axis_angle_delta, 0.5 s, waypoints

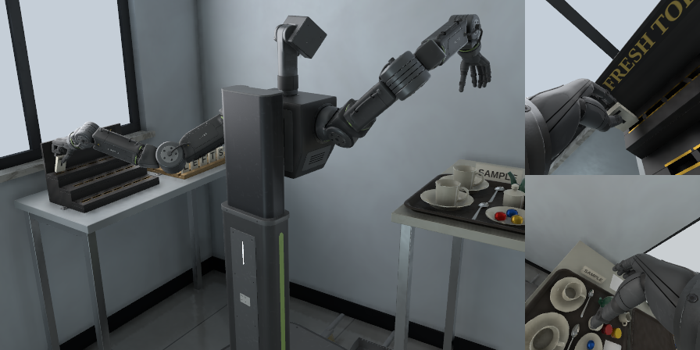R 358 -439 420, 0 0 -100, 100 0 0, 81, tips 13 -10 103, 18 89 104, 3 90 105, -11 90 102, -24 88 86. L -386 710 148, -18 44 -88, 10 -88 -47, 6, tips 13 -31 104, 20 -49 105, 5 -49 105, -9 -35 47, -18 -35 42. Base. Camera -1222 -1163 713, 67 67 -32, 70 -71 -3

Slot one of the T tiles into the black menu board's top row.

right position: 0.0 0.0 0.0; rotation: 0.09 1.00 -0.03 0.1
left position: 0.1 0.8 -0.1; rotation: 0.00 0.81 -0.59 0.8; gripper: 0.0; thumb: 0.2 -1.5 -0.6; index: -0.1 0.7 -0.3; middle: 0.0 0.6 -0.3; ring: 0.0 0.0 0.0; little: 0.0 0.0 0.0
base: 0.0 0.0 0.0
